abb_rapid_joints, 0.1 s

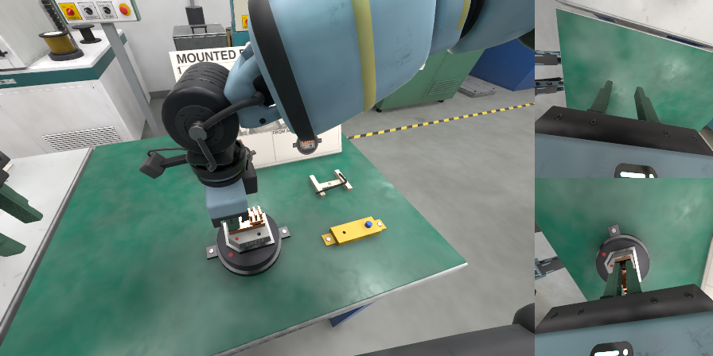R joints 157 6 -115 104 -58 65 166, 416 20 88, 0 0 -100, 99 12 0, 9. L joints 148 66 -95 124 110 -100 -23, 400 297 151, 0 -1 -100, 99 14 0, 40. Torso joints 344. Base. Head -8 46. Camera 215 -12 395, 69 -10 -72, -15 -99 0
T_ROB_R: MoveAbsJ [157.0,6.2,-114.8,104.2,-57.6,65.3,166.0], vmax, fine, tool0;
T_ROB_R: g_MoveTo 8.8;
T_ROB_L: MoveAbsJ [147.9,66.0,-94.7,124.0,110.1,-99.5,-22.8], vmax, fine, tool0;
T_ROB_L: g_MoveTo 39.9;
Set_torso [344.0];
Set_base [0.0,0.0,0.0];
Set_head [-8.5,46.1];

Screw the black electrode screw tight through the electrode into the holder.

T_ROB_R: MoveAbsJ [157.0,6.1,-114.7,104.2,-57.5,65.2,166.1], vmax, fine, tool0;
T_ROB_R: g_MoveTo 0.0;
Set_base [0.2,0.2,0.0];
